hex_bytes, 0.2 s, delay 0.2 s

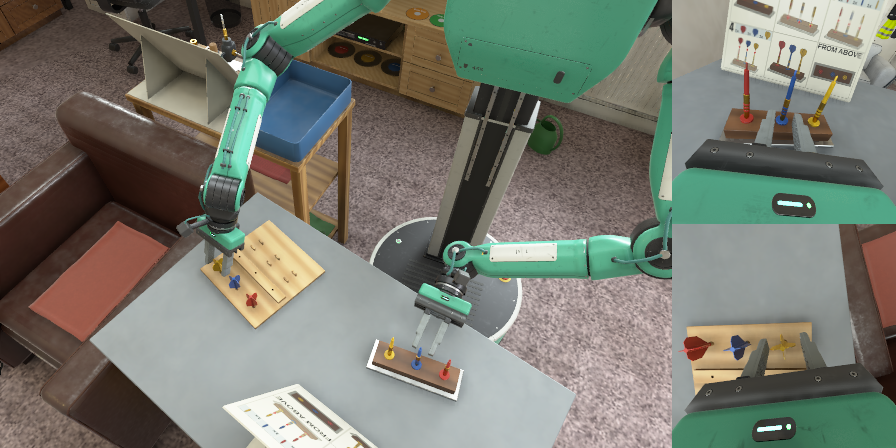R -285 968 602, -21 94 -28, -78 1 62, 46. L 185 949 389, -46 26 -85, -88 0 48, 26. Base. Camera 1012, 0 80 60, 100 0 0

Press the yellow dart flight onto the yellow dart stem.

80F7F97E2800800800C8E800800800800800800C47800800800
